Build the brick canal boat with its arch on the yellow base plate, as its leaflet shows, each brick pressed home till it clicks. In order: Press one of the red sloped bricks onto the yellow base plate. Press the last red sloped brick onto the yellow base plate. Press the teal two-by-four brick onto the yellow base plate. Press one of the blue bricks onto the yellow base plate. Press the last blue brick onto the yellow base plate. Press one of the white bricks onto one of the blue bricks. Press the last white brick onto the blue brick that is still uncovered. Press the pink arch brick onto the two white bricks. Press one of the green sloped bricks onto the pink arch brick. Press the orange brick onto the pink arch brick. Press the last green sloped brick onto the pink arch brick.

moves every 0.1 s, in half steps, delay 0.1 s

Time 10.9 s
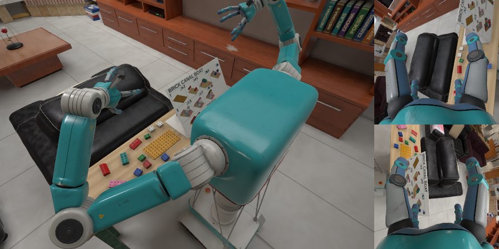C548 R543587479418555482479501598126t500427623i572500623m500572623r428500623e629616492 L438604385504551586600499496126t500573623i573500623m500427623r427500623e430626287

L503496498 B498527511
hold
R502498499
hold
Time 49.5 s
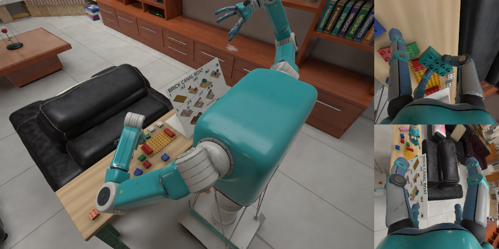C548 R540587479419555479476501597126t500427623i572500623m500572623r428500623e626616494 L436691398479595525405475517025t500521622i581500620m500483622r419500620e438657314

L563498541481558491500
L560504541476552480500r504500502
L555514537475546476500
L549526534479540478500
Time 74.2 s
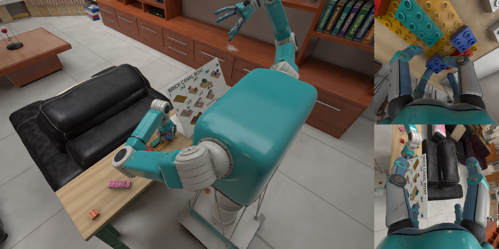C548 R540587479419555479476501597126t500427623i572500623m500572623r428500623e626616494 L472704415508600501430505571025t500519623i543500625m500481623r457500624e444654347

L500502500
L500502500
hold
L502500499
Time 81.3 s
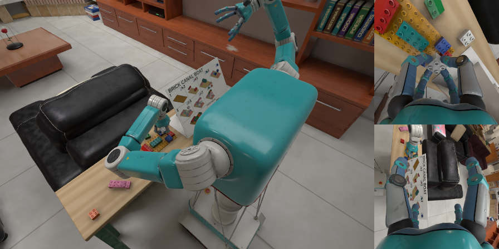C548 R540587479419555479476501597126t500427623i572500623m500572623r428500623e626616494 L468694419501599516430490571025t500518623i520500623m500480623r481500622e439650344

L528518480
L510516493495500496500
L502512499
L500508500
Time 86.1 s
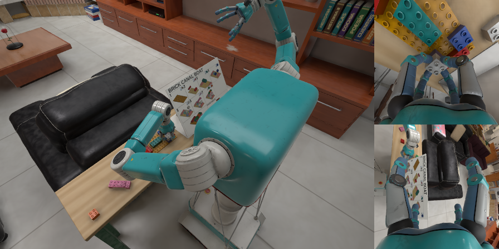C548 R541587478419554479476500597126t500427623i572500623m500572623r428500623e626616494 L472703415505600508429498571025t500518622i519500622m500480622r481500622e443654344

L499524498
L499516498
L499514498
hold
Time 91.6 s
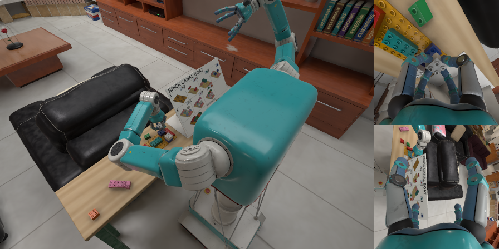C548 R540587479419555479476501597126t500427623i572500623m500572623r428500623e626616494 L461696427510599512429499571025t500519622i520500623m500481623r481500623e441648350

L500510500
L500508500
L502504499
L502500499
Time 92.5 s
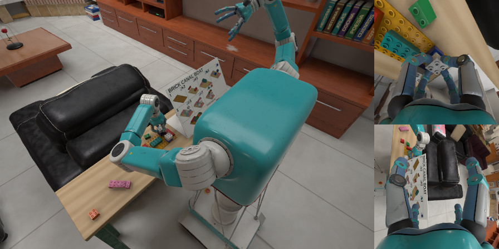C548 R540587479419555479476501597126t500427623i572500623m500572623r428500623e626616494 L461700426510599511430500571025t500519622i520500623m500481623r481500623e442649350

L500504500
L502502499
L502500499
L502500499
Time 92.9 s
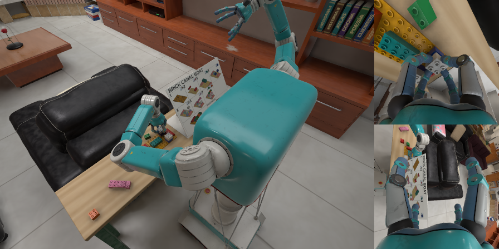C548 R540587479419555479476501597126t500427623i572500623m500572623r428500623e626616494 L461701426510599510430500571025t500519622i520500623m500481623r481500623e443650350

L500502500
L499502498
L500502497
L500508497
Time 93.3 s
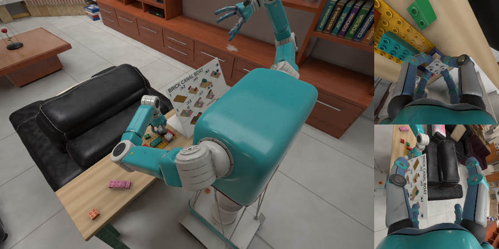C548 R541587479419555479476501597126t500427623i572500623m500572623r428500623e626616494 L461702427510599510430500571025t500519622i519500623m500481623r481500623e443650350

L500512497
L500518497
L499522498t500478487i468500478
L499516498
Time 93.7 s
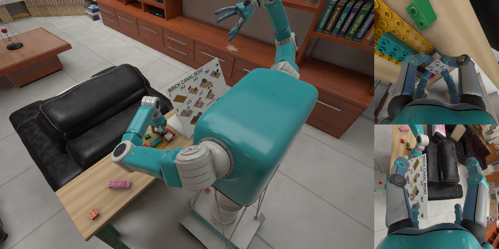C548 R541587479419555479476501597126t500427623i572500623m500572623r428500623e626616494 L461703427510599510430500571025t500519622i519500622m500481622r481500623e443650350

hold
L500508497
L500502497
L500502497
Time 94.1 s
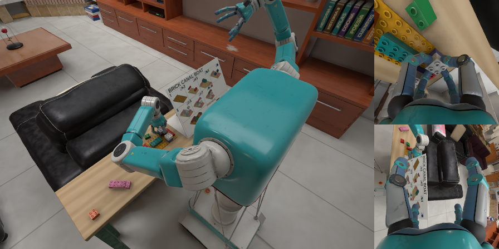C548 R541587479419555479476501597126t500427623i572500623m500572623r428500623e626616494 L461703427510599510430500571025t500519622i519500622m500481622r481500623e443651350

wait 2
L500500497t500488494i482500491m500519490r519500490
L500498497t500501500i499500500m500501500r501500500
L500494497t500501500i501500500m500499500r499500500
L500488497t500502500i502500500m500498500r498500500
L500470500t500503500i503500500m500497500r497500500
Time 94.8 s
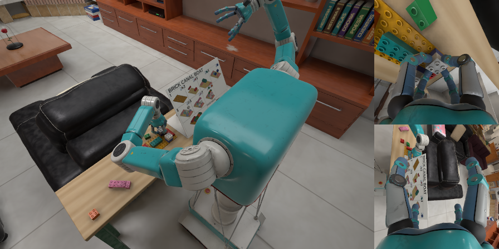C548 R540587479419555479476501597126t500427623i572500623m500572623r428500623e626616494 L461703426510599509430500571029t500521622i521500623m500479623r479500623e443650350

L498450494501498502500t500507500i507500500m500492500r492500500
L487450465509492513500i507500500
L474460435519486523500t500504501
L464478415525480529500t500502501e469512394
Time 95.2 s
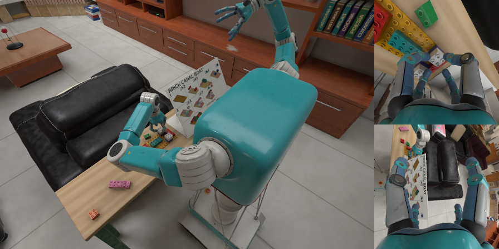C548 R540587479419555479476501597126t500427623i572500623m500572623r428500623e626616494 L461696425508599511429498570038t500526622i525500623m500475623r474500623e439648347

L461492410525476529500
L460500408515474518500
L459500407503472505500
L459498407499470498500
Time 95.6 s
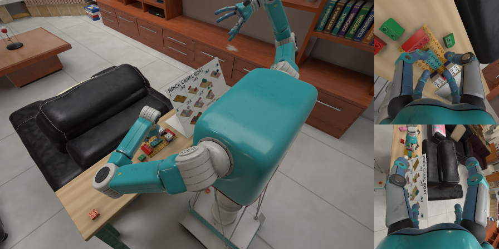C548 R540587479419555479476501597126t500427623i572500623m500572623r428500623e626616494 L451693405484595528420471553045t500529623i529500623m500471623r470500623e434650323

L459498407499470498500
L457498408499468498500
L457498408498468497500
L457500408499470498500
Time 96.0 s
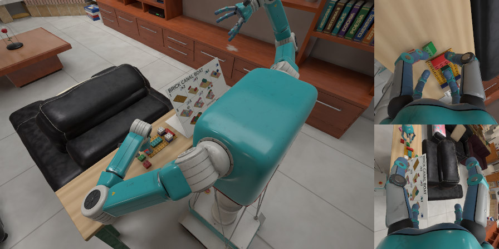C548 R540587479419555479476501597126t500427623i572500623m500572623r428500623e626616494 L441693385479595523410472533045t500529623i529500623m500471623r470500623e434647303

L457500408497472500500
L458498410496474501500
L459498414494476502500e513452432
L464498425496480501500
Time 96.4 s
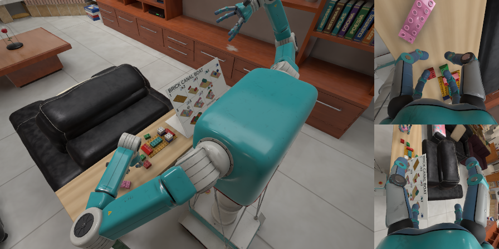C548 R540587479419555479476501597126t500427623i572500623m500572623r428500623e626616494 L432694365475596516405473514045t500529623i529500623m500471623r470500623e437640284

L472496439498486501500
L480496455500492503500
L488498469500496503500
L494498485
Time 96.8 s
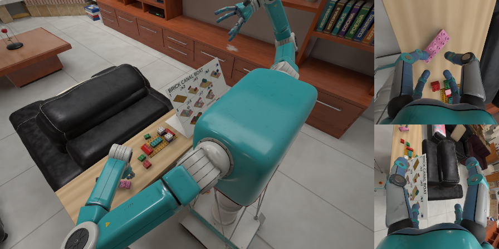C548 R540587479419555479476501597126t500427623i572500623m500572623r428500623e626616494 L425694351473596511404472504045t500529623i529500623m500471623r470500623e440631273

L497496492501498502500
hold
hold
L500498500
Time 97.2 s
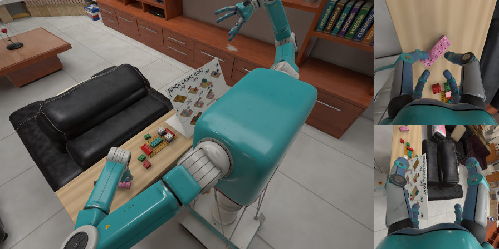C548 R540587479419555479476501597126t500427623i572500623m500572623r428500623e626616494 L424694349472595511404471502045t500529623i529500623m500471623r470500623e441629271

hold
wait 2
L492510503495502489500t500508500i508500500m500492500r492500500
L484522509491502480500t500517500i516500500m500483500r484500500
L480526509489502474500t500524500i524500500m500476500r476500500
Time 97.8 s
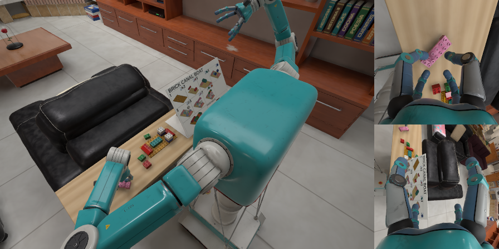C548 R541587479419555479476501597126t500427623i572500623m500572623r428500623e626616494 L423695349475596510403474503048t500531623i531500623m500469623r469500623e440630273

L483526510489502471500t500526500i527500500m500473500r473500500
L489532505490502473500r480500499
L493538505492502479500m500489499
L496536501496502488500
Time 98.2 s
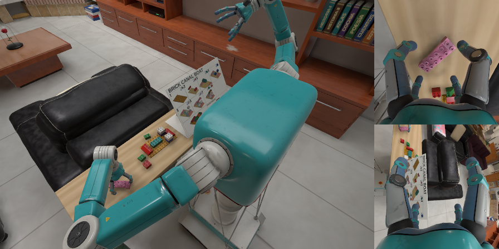C548 R540587479419555479476501597126t500427623i572500623m500572623r428500623e626616494 L420702351495600502400495506104t500559624i558500624m500442624r442500624e437636280

L499528498
L502514499
L502502499
hold
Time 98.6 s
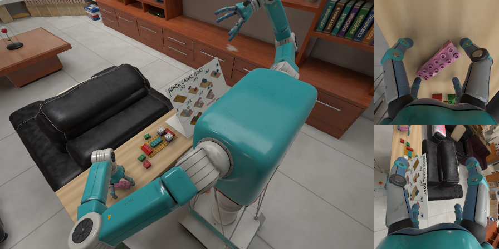C548 R540587479419555479476501597126t500427623i572500623m500572623r428500623e626616494 L420709351501600500400501507111t500562624i562500623m500438623r438500623e438640282

hold
Lt500491500i491500500m500508500r509500500
Lt500487500i488500500m500512500r513500500
Li488500500m500512500r512500500
Li488500500m500512500r512500500
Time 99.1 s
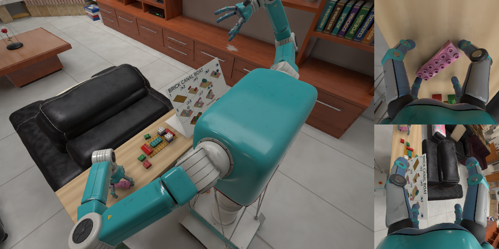C548 R540587479419555479476501597126t500427623i572500623m500572623r428500623e626616494 L420709351500600500400500507098t500555624i556500623m500444623r444500623e438640282

Lt500508499i488500500m500499500r512500500
Li488500500m500499500r512500500
L500484500t500506500i488500500r512500500
L500462500i488500500r512500500
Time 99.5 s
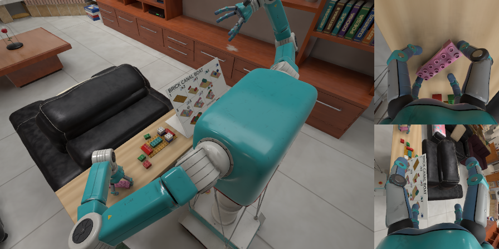C548 R540587479419555479476501597126t500427623i572500623m500572623r428500623e626616494 L420709351500600500400500507098t500558623i542500623m500447623r458500623e438640282

L510444510503504508500i488500500r512500500
L525434529507508520500i488500500r512500500
L538438547514512530500i488500500r512500500
L548450564520518535500i488500500r512500500
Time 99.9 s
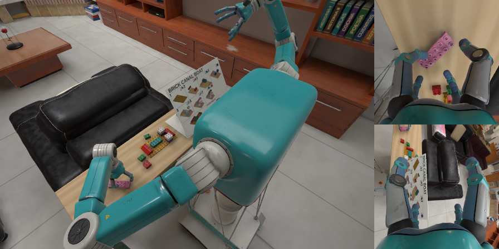C548 R540587479419555479476501597126t500427623i572500623m500572623r428500623e626616494 L421701353496600502400496509101t500560623i530500623m500446623r470500623e437635281

L554460572518522529500i487500500r512500500
L556462576510524515500t500496500i492500499m500502500
L553462578505526504500t500480499i487500493m500519499r513500493
L553464578502528499500t500491500i496500500m500504500r504500500
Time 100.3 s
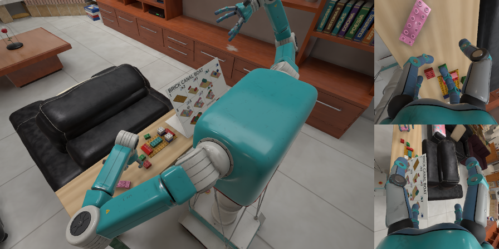C548 R541587479419555479476501597126t500427623i572500623m500572623r428500623e626616494 L432689369476595517407472522100t500559623i516500624m500446623r484500624e434639288

L555470578500528500500t500488500i497500501m500508500r503500501
L557478580501528502500t500488500i501500503m500510500r499500503e488512590
L555488581503528500500t500488500m500512500
L555498581502528499500t500488499m500512500
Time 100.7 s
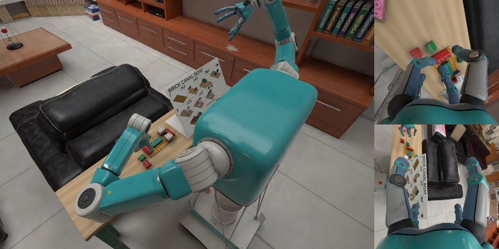C548 R540587479419555479476501597126t500427623i572500623m500572623r428500623e626616494 L443684385479595522412472539077t500546624i511500623m500455623r489500623e431643307

L556504583499526498500t500487500m500512500
L556506583495524496500t500488500m500512500
L555508581482522488500t500488500m500512500
L552510581465520481500t500487500m500512500
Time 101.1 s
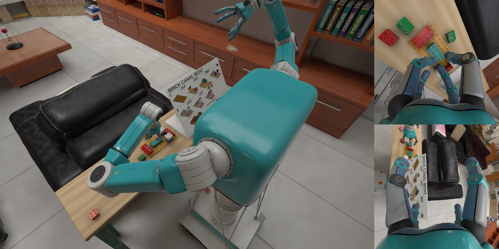C548 R540587479419555479476501597126t500427623i572500623m500572623r428500623e626616494 L455684403485595526422472556046t500529623i511500623m500470623r489500623e433646328

L545516571463516482500t500487500m500512500
L534526552472512488500t500493499i495500498m500509498r505500498
L520528528485506493500t500489493i482500489m500519490r518500489
L510518510t500497500i500500501m500503500r499500500
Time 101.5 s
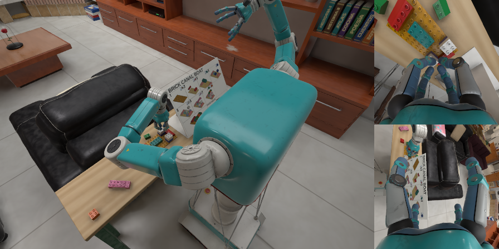C548 R540587479419555479476501597126t500427623i572500623m500572623r428500623e626616494 L466690420499600502429498570015t500513623i510500623m500485623r490500623e440644351

L503512500500500500500t500496499i496500498m500505498r504500498
L500510500t500489495i486500491m500514492r514500491
L500506500t500500501i504500502m500500502r496500502
L502502499t500497499i497500499m500504499r503500499
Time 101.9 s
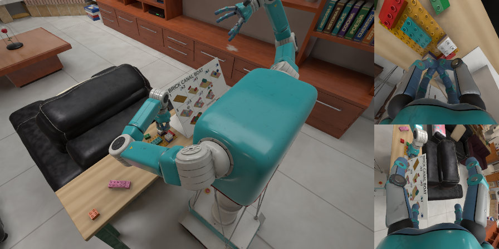C548 R540587479419555479476501597126t500427623i572500623m500572623r428500623e626616494 L467694421500600500430500571004t500509622i505500621m500491621r495500621e442646354

Lt500502501i505500502m500499502r495500502
Lr496500502
Lm500499501
Lr498500501
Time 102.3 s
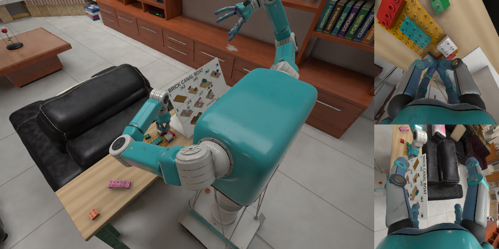C548 R540587479419555479476501597126t500427623i572500623m500572623r428500623e626616494 L467694421500600500430500571007t500511623i508500622m500490623r492500622e442646353

hold
L494496487504498502500t500508500i509500500m500491500r491500500
L482496468509496506500t500517500i518500500m500483500r483500500
L469498446523490511500t500521500i525500500m500476500r475500500
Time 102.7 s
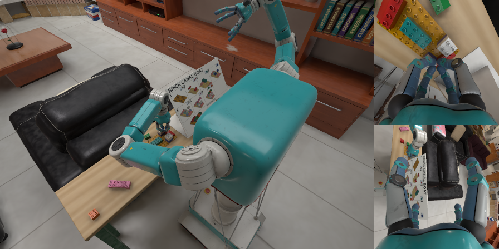C548 R540587479419555479476501597126t500427623i572500623m500572623r428500623e626616494 L467694420500600501429499571010t500512623i511500623m500488623r489500623e441646352

L460498426537484518500t500525500i528500500m500472500r472500500
L455498412537480518500t500528500i529500500m500471500r471500500
L453496409525476512500t500529500i529500500m500470500r471500500
L449496411512472504500t500521500i522500500m500478500r478500500
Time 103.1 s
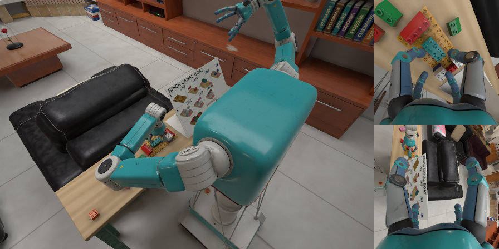C548 R540587479419555479476501597126t500427623i572500623m500572623r428500623e626616494 L458694406488597522423476560068t500541623i540500623m500460624r460500624e434649329

L446496410503470500500r486500499
L448496409499468498500
L449496411497468500500
L449496411497468500500t500501500
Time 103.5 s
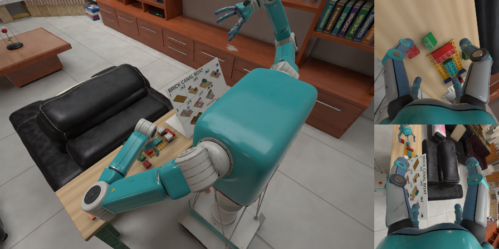C548 R540587479419555479476501597126t500427623i572500623m500572623r428500623e626616494 L447694386481595524413473540109t500561623i561500623m500439624r439500623e433647305

L449496411498470501500
L449496411497470500500
L449496414494472502500
L452496421494478502500
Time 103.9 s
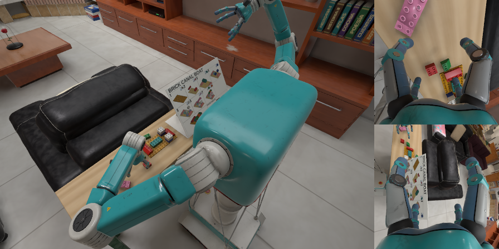C548 R540587479419555479476501597126t500427623i572500623m500572623r428500623e626616494 L435694367476596517406473519111t500562623i562500623m500438624r438500623e435639286

L461496432497484502500
L469496446500488503500
L479496463500492503500e509466471
L488496479501496502500
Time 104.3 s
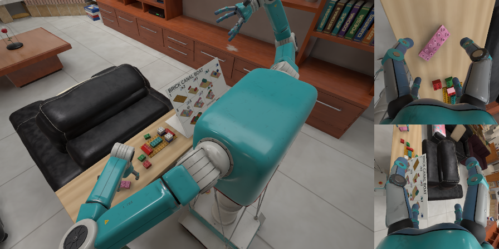C548 R540587479419555479476501597126t500427623i572500623m500572623r428500623e626616494 L426694352473596511404472507111t500563623i562500623m500438624r438500623e439630274

L495496489
L498498494
hold
hold
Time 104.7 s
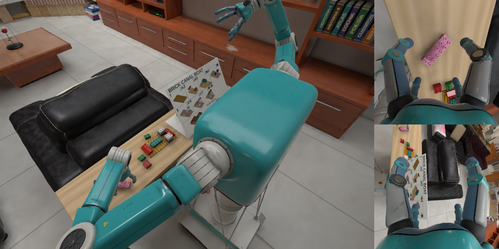C548 R540587479419555479476501597126t500427623i572500623m500572623r428500623e626616494 L424694349472595511404471505111t500563623i562500623m500438624r438500623e440627272

hold
L491508504496500491500
L480522507491500480500
L479528508489500474500
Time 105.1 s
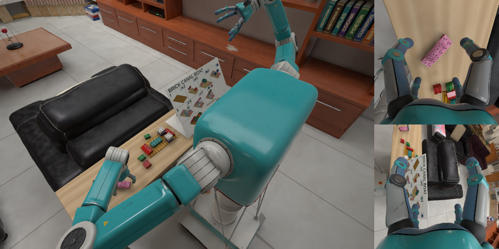C548 R541587479419555479476501597126t500427623i572500623m500572623r428500623e626616494 L424695349475596510404474506111t500563623i562500623m500438624r438500623e439627273

L481528508489500471500
L489534505492500474500
L492538503492500479500
L496536501
